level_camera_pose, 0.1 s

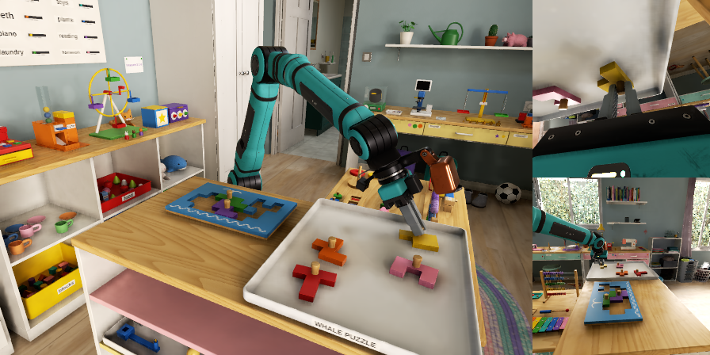R 346 366 649, 47 82 -33, 57 0 82, 14. Base. Camera 400, 1 37 93, 100 -2 0
R586591412547582467557500582014 B500500500

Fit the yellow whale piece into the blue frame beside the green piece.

R586588412547582467557500582000
